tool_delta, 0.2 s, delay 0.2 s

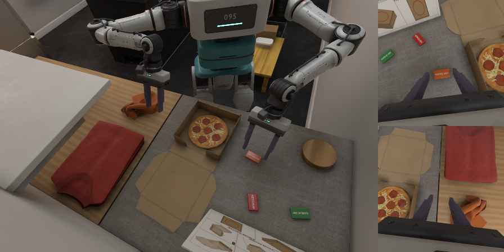R -222 638 574, -18 94 -29, -86 -1 50, 52. L 179 719 378, -24 91 -33, -80 0 60, 76. Base. Camera 770, -9 81 58, 99 11 0

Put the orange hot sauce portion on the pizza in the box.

R500500500500500500500 L493500520500500500500 B500500500
